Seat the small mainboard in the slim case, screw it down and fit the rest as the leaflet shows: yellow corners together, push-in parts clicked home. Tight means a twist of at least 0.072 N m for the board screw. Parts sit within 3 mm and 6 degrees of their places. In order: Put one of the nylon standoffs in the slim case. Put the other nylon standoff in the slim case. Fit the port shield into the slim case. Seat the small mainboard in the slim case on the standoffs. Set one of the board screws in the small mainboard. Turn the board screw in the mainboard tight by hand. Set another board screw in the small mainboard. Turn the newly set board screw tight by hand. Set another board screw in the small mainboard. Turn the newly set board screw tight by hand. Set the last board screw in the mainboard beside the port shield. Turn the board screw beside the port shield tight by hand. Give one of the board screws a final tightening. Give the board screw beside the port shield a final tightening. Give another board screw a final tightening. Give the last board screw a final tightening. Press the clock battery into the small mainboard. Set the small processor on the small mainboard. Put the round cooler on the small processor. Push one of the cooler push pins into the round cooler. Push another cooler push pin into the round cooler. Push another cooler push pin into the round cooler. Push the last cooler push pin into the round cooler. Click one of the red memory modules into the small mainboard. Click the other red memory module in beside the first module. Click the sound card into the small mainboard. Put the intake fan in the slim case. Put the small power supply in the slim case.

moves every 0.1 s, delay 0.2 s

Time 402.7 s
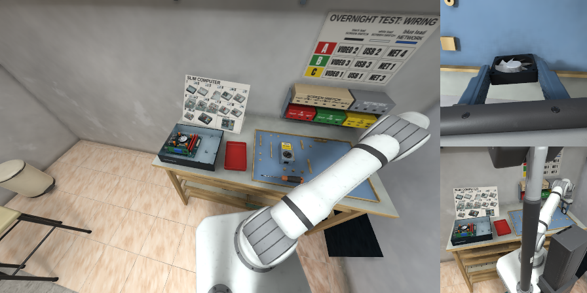C550 R689660361500600500506500600059e613574316

R500491500
hold
hold
hold
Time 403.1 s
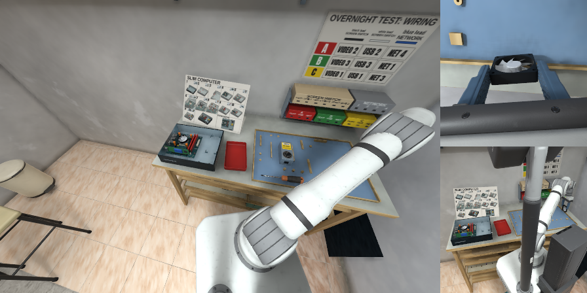C550 R689654361500600500506500600059e613572315

R495493499
R489483499
R474479500500503499500
R461481500500507500500
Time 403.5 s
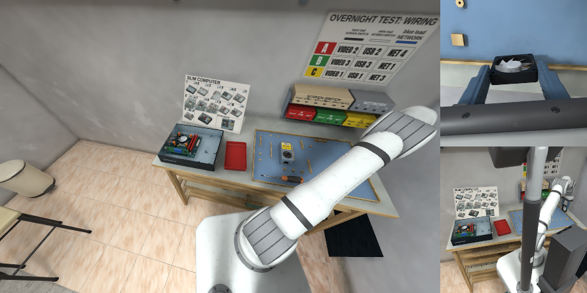C550 R686649361500600500506500600059e610568315

R451485500500510500500
R446491499500511501500
R444496499500511501500
R444498499499512501500
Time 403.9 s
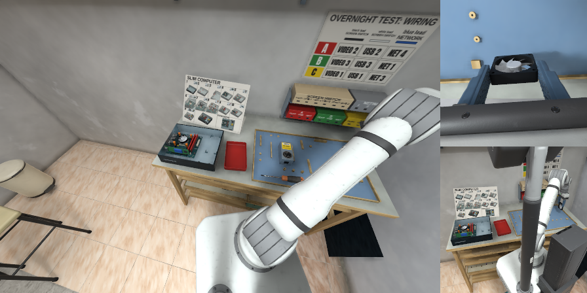C550 R667642361500600500519499598059e597550312

R444500499499513500500
R445501499500513500500
R445502499500513501500
R444503499500514501500
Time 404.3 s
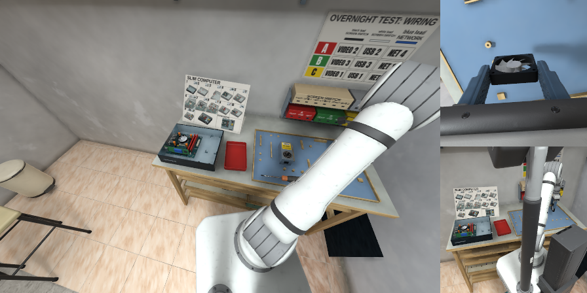C550 R643641361501600500537500593059e581538308

R444504499500515501500
R444504499500515500500
R445503499500515500500
R445503500500516501500
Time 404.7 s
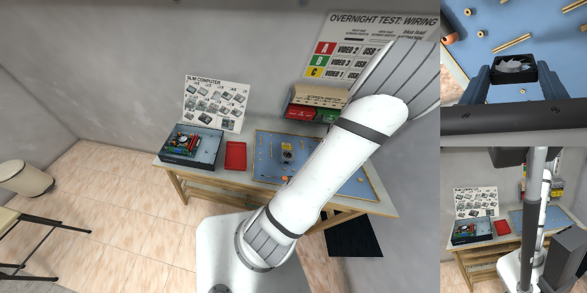C550 R619641360501600500556499583059e568530304

R445504500500517501500
R445504499500517501500
R444503499500516501500
R444503499500516500500
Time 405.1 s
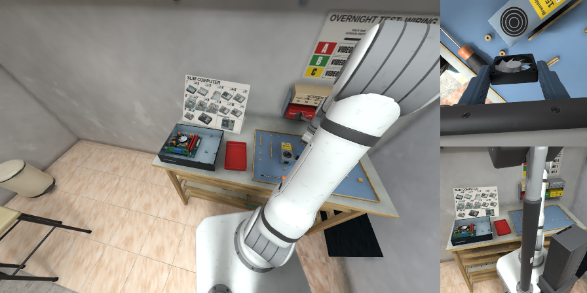C550 R592641360500600500577499564059e556525299

R444504500500517500500
R445504500500517501500
R445504500500516501500
R445503500500516501500
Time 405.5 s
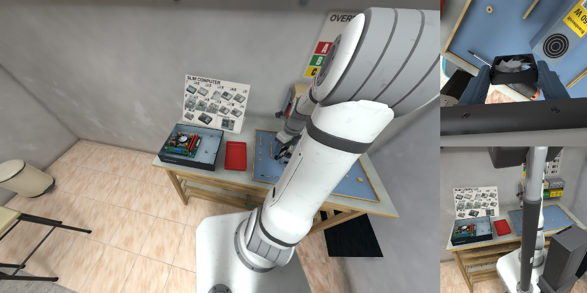C550 R568641360501600500590499543059e546522294

R444503500500516501500
R444504500500515501500
R445504501500514501500
R445504500500514501500
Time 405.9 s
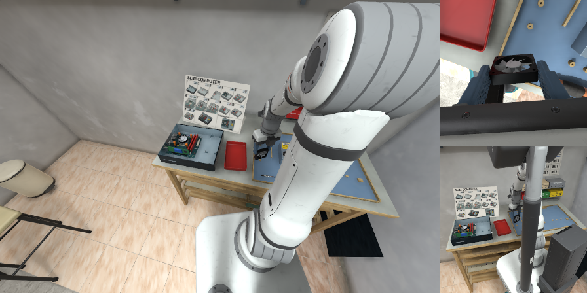C550 R547641359501600500597499523059e539521290

R444504500500514501500
R444504500500513501500
R444504501500512500500
R444505501500512500500
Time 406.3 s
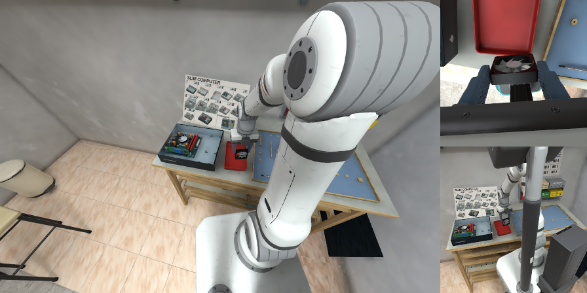C550 R523641359501600501600499503059e534521291

R443505501500512501500
R444507500500511501500
R447508501500509501500
R452510501500507501500
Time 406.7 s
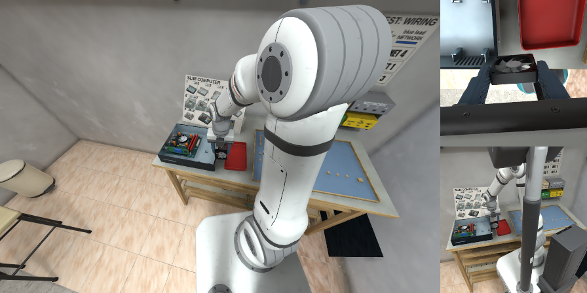C550 R499642359501600501599499485059e526523295

R463511501500504501500
R476512501
R488509501
R496506501
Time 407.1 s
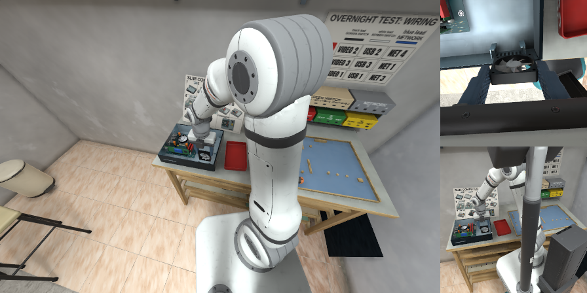C550 R483645359501600500598500478059e519525299

hold
hold
R500512500
R500519500
R500522500
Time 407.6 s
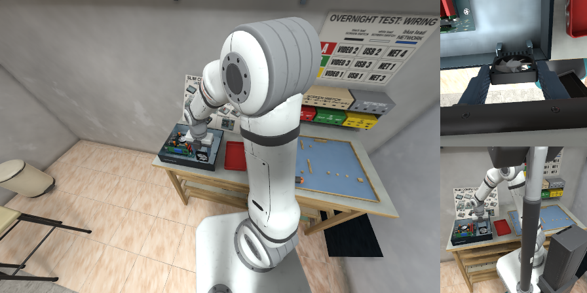C550 R482646359500600501598500478059e518526301

R500519499
R500514499
R500510499
R500509499
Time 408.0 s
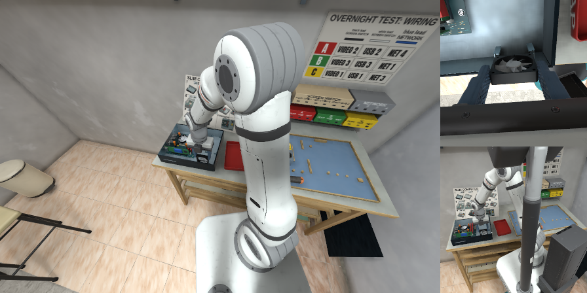C550 R482653359500600500598500478059e515528305

R500508500
R500507500
R500507500
hold
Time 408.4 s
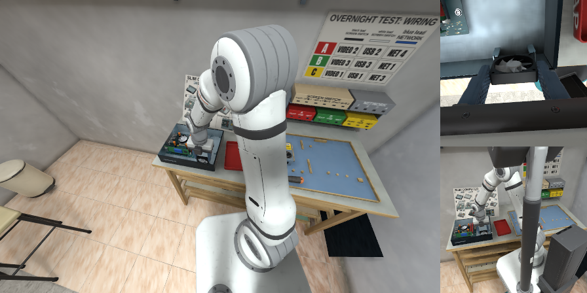C550 R482655358500600500598500478059e515528306

hold
hold
R500511500
R500517500
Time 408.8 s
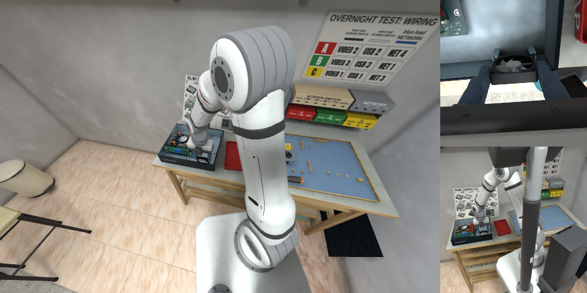C550 R482656358500600500598500478059e514528306

R500519500
R500517500
R500513500
R500510500
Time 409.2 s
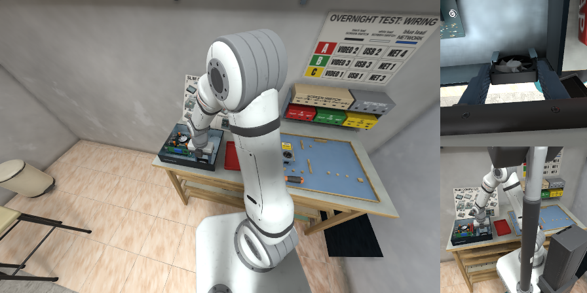C550 R482661358500600500598500478059e512530310

hold
hold
R499504500500500500514
R499504500500500500507
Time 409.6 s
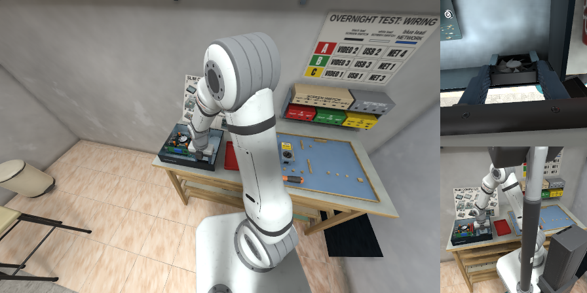C550 R482663359500600501598500478059e512531311

hold
hold
hold
hold
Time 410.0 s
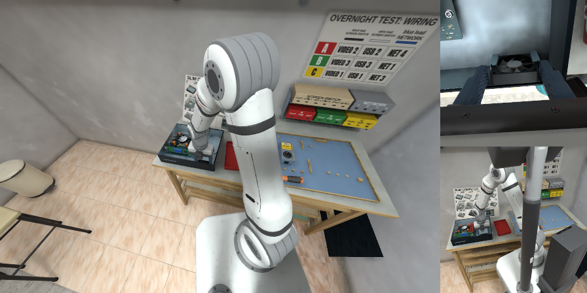C550 R482663358500600501598500478066e512531310

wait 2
R502492501
R505479501500500500504
R513469502
R524466504
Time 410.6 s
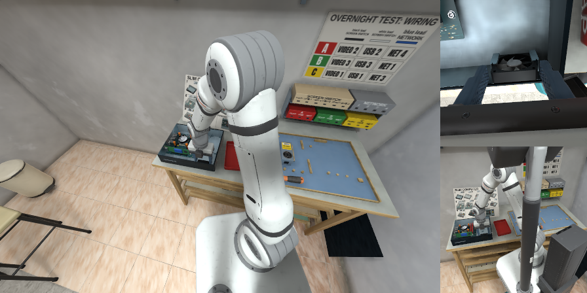C550 R483658359500600501598500478066e514529307

R537471506
R547481507
R552491508
R555499509
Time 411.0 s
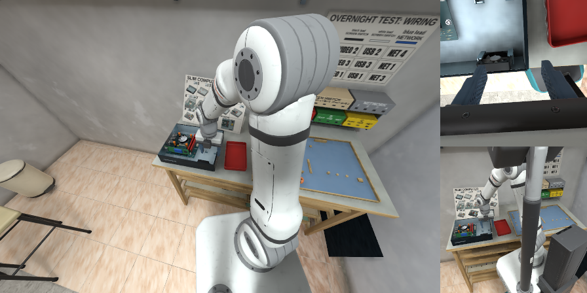C550 R497644361499600501598501478070e525524298

R556503509
R556504509
R556505509
R556505509
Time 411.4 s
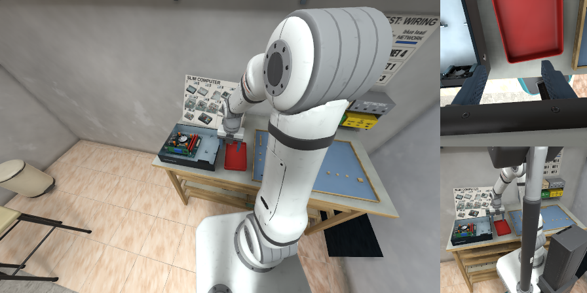C550 R524642365499600501598501478070e533523296

R556505510
R556505510
R556505509
R556506509499499499500
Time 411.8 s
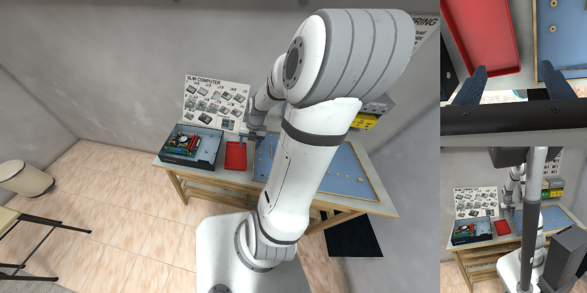C550 R545642369499600501598501478070e539523299

R556506509
R556508510
R556510510
R555513509
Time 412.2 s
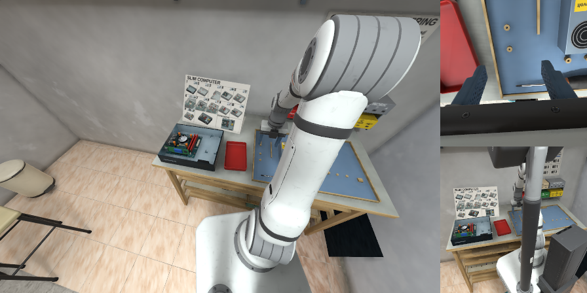C550 R569643373500600500598500479070e548526305

R552517509
R546520508
R532523505
R518523503
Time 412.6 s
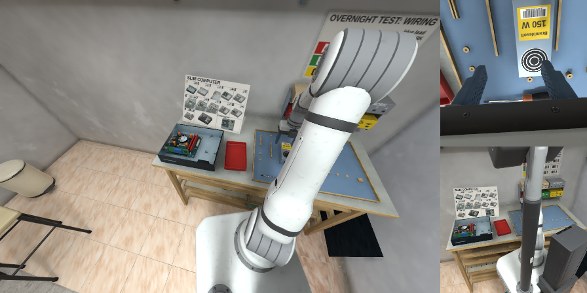C550 R591648376500600500598500479070e558531313

R507516501
hold
hold
hold
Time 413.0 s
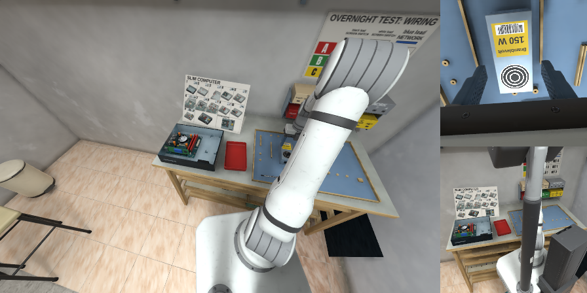C550 R596653377500600500598500479070e562534316

R499511500
R499519499500499500500
R499523499
R500523500
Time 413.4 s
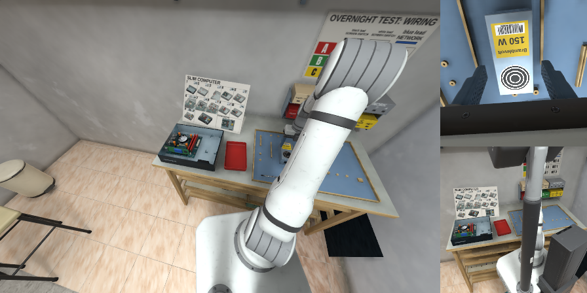C550 R595656377500600500598500480070e563535318

R500521500
R500517500
R500511500
hold
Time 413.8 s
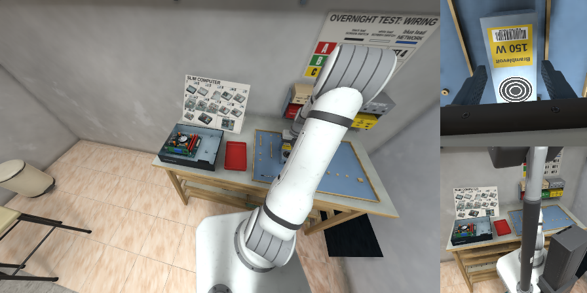C550 R595663377500600500598500480070e565538321

hold
R500503500500500500460
R500503499500500500460
R500504500500500500460
R500504500500500500460
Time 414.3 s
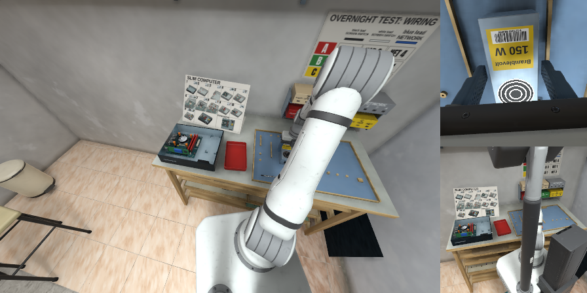C550 R595664377500600500598500480061e565538321

R500504500500500500490
R500504500500500500490
R500504500500500500490
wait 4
R500498500
R500492500
R500485500
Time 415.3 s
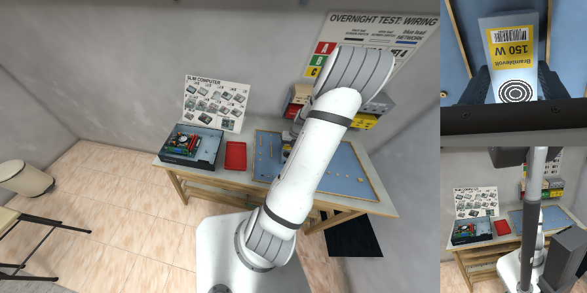C550 R595663377500600499598500480060e565538321

R500482500
R500489500
R500498500
hold
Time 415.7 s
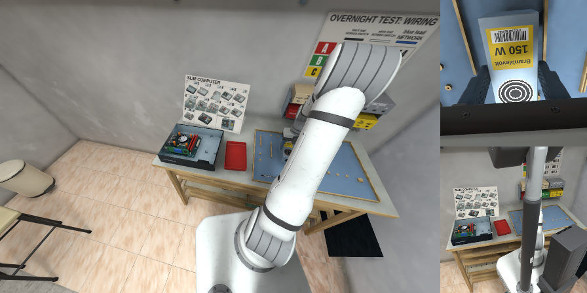C550 R595656377500600500598500480060e563535318

hold
R498491500
R495479501
R485469503
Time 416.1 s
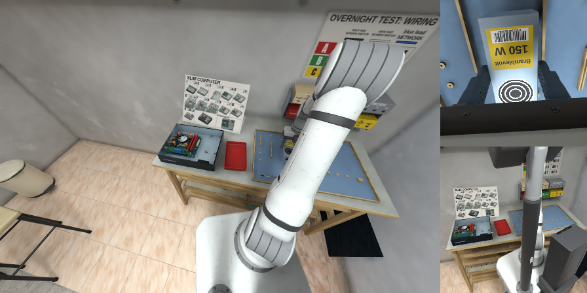C550 R595655377500600499598500480060e562534316

R475466505
R468471507500495500500
R466481507500490500500
R469489506500484501500
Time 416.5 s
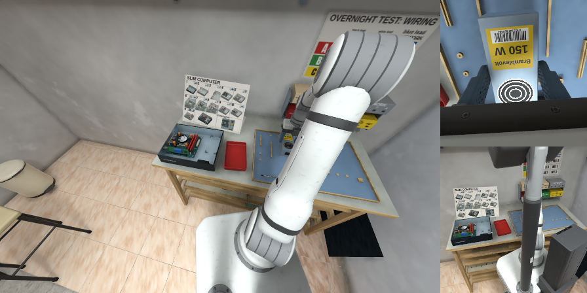C550 R586640379501600500598499483060e555529310

R474493505500480501500
R476496505500478500500
R475497505501477500500
R475497505500475500500
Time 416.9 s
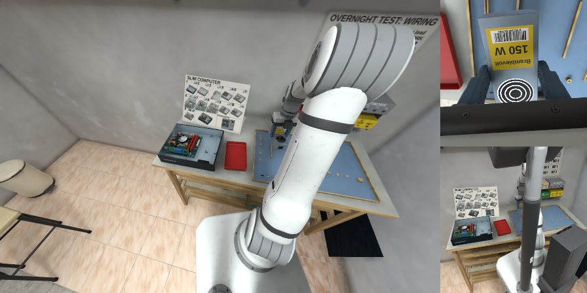C550 R575636381500600500600500506060e549527308

R475498504500475500500
R475500505500474501500
R475500505500473501500
R475500505500472500500
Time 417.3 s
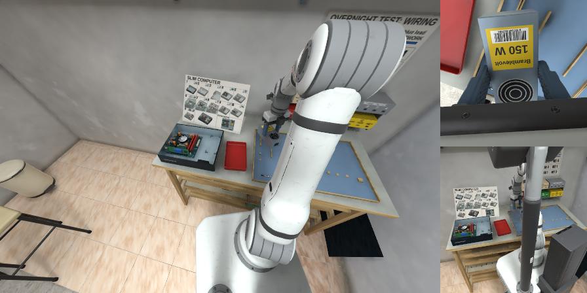C550 R564634383501600500591499542060e545526307

R475501505500471500500
R475501505500470500500
R475501505500469501500
R475502505500468501500
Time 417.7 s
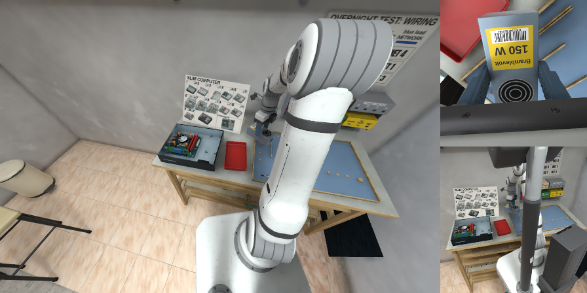C550 R553633386501600500564500576060e542526308

R475503505500468500500
R475502505500468500500
R475502504500468500500
R475502504501468501500
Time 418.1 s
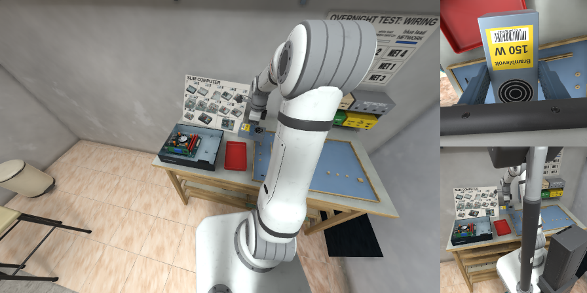C550 R542633388501600500522500598060e538527309

R474502505501468501500
R475502505500469500500
R475502505500470500500
R475502505500471500500
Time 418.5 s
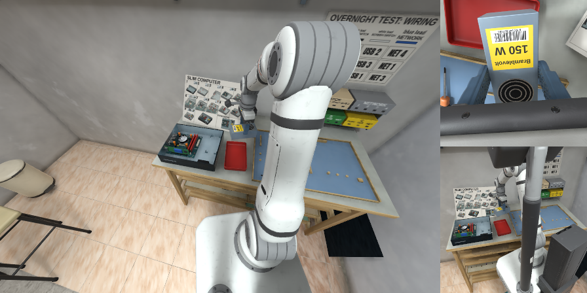C550 R529633390501600500468500595060e534528311

R475502505500472500500
R475503505500473500500
R475503505500474501500
R475504505500475501500
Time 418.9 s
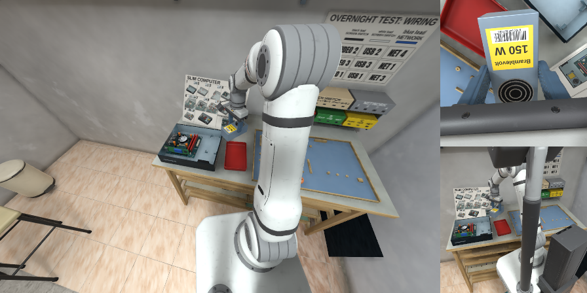C550 R520633392501600500435500576060e530529313

R475505504500476500500
R475507504500477500500
R475509505500478501500
R475515505500481501500
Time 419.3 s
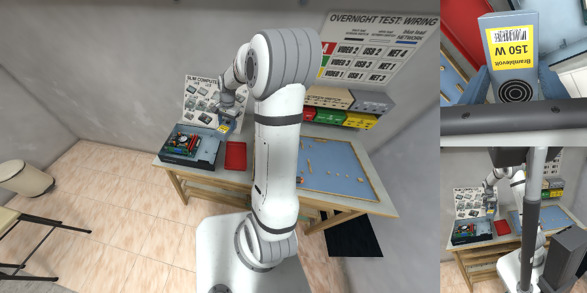C550 R509634394501600500412500547060e526531316

R474522505500485500500
R476532504500492500500
R480539504
R488536502
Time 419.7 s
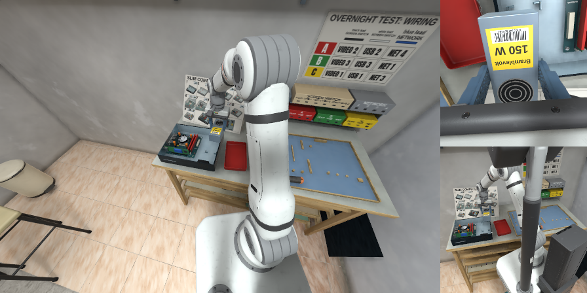C550 R498641397500600500403500522060e520535322

R496527500
R500515499
hold
hold
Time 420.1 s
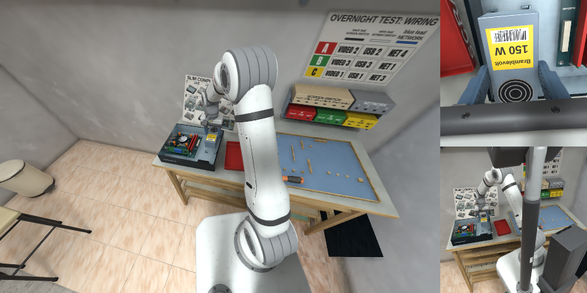C550 R493654398500600500402500522060e517540328

hold
hold
R501509501
R501515501
R501517501
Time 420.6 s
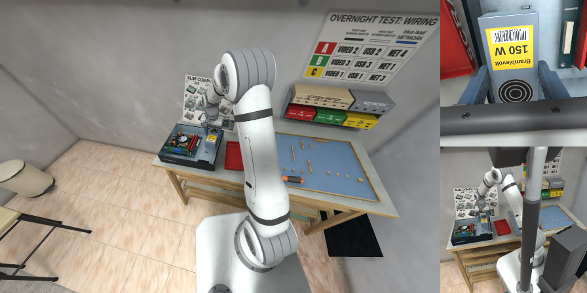C550 R493654398500600500402500522060e517540328

R501514500
R500511499
R500509500
R500508500
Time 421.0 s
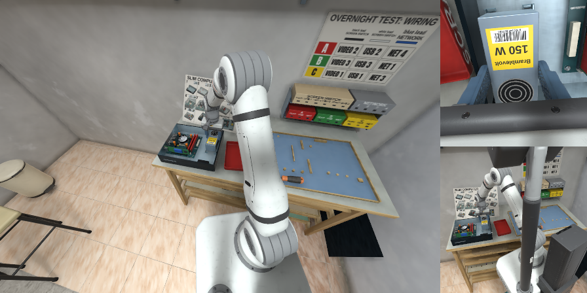C550 R494660398500600500402500522060e516542331

R500508500
R500507499
R501508500
R501507500
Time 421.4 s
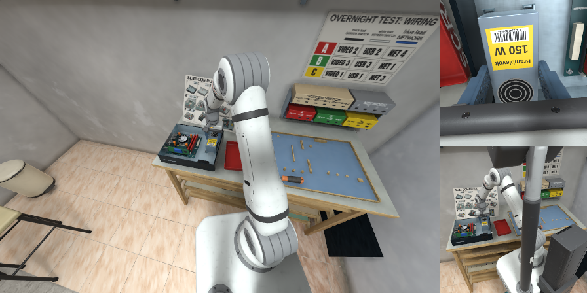C550 R493663398500600500402500522060e516544332

R501506499
hold
hold
R501505500500500500514
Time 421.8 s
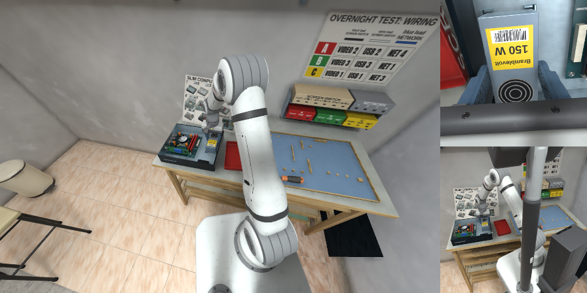C550 R493664398500600501402499522060e516544333

R501504499500500500505
hold
hold
hold
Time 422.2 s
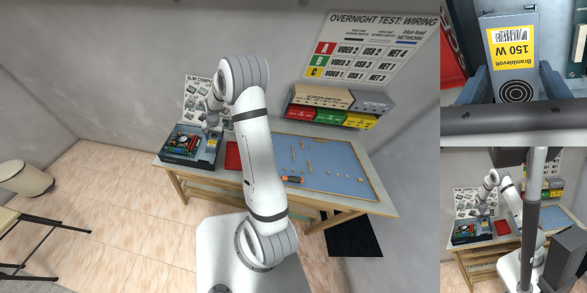C550 R494664398500600501402499522065e516544333

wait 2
R500495500
R500486500
R500476500
R500471500499500500525
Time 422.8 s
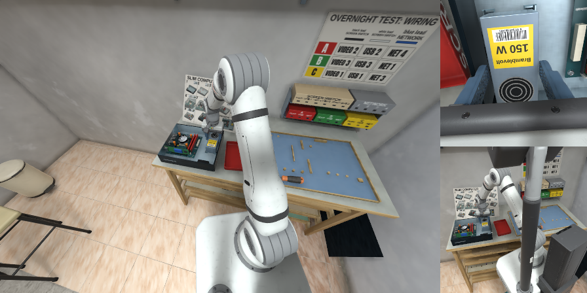C550 R494660398500600501402499522065e516542331

R500469500
R500472500
R500479500
R500486500
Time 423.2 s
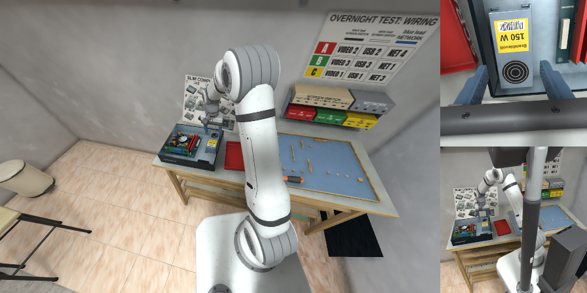C550 R494646398500600500402499522075e519537325

R500495500
hold
R500504500
hold
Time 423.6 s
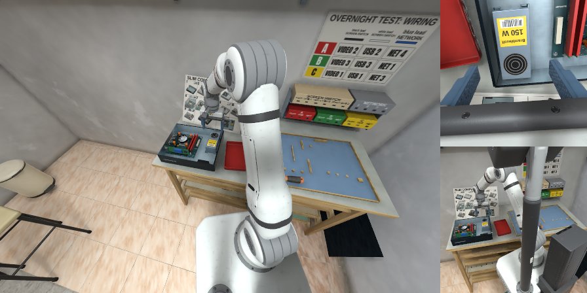C550 R494642398500600500402500522090e519536323

hold
hold
hold
hold
